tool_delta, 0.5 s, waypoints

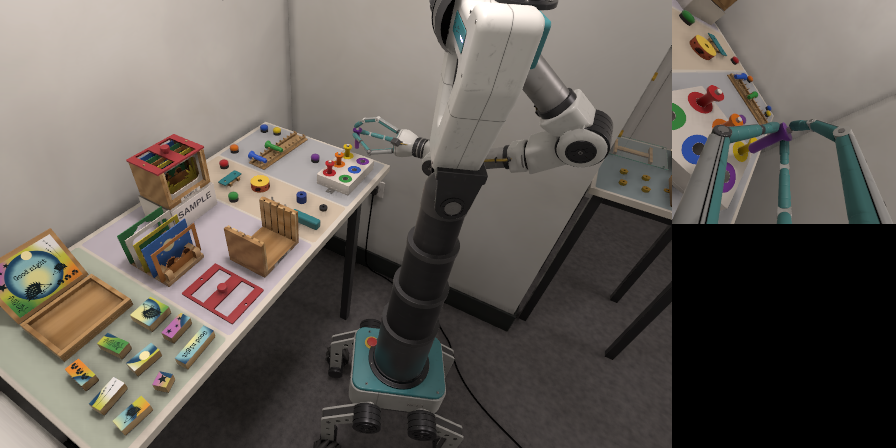R 97 641 1141, -83 9 56, 44 -51 74, 18, tips 0 -13 198, 14 8 199, -14 9 199. Base. Camera 1595, 3 68 74, 100 -4 0

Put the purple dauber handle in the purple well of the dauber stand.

R467499477493502502485t500518494i474485488m525486489 B500500500
